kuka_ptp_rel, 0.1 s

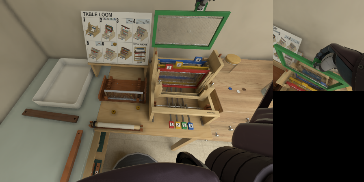R joints 111 57 -89 64 95 -70 30, 609 -353 1296, 10 36 -93, 97 -26 0, 7, tips 13 28 105, 20 48 105, 5 48 105, -9 35 47, -18 35 43. Torso joints 778. Base. Head -10 56. Camera 121 -16 1487, 55 -9 -83, -17 -99 0

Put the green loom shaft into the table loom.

PTP_REL {A1 -0.44, A2 0.78, A3 0.58, A4 -1.51, A5 0.52, A6 -0.32, A7 -2.42}
GRIP(0.0)
